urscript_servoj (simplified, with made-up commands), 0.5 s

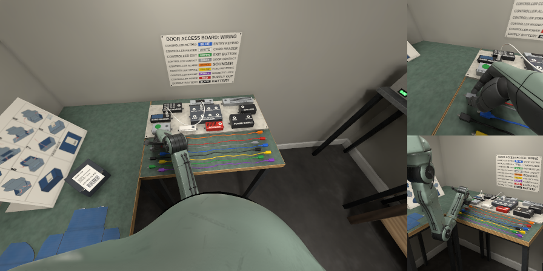R joints -31 5 120 17 -82 29, 465 367 889, -20 50 -84, 95 32 -3, 1, tips 20 42 149, 21 70 150, 8 54 76, -14 52 67. Torso joints 596. Base. Head 14 53. Camera 102 17 1568, 58 14 -80, 23 -97 0
servoj([-0.5492, 0.0931, 2.0982, 0.3039, -1.4365, 0.5029])
rq_move(253)
set_thumb([0.020, 0.042, 0.149])
set_index([0.021, 0.070, 0.150])
set_middle([0.008, 0.054, 0.076])
set_ring([-0.014, 0.052, 0.067])
set_torso([0.596])
set_base([0.000, 0.000, 0.0000])
set_head([0.2361, 0.9258])

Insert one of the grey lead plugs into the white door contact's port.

servoj([-0.5741, 0.1807, 2.1717, 0.2341, -1.6150, 0.5023])
rq_move(255)
set_thumb([0.022, 0.054, 0.145])
set_index([0.023, 0.058, 0.146])
set_middle([0.008, 0.054, 0.075])
set_head([0.2337, 0.9260])
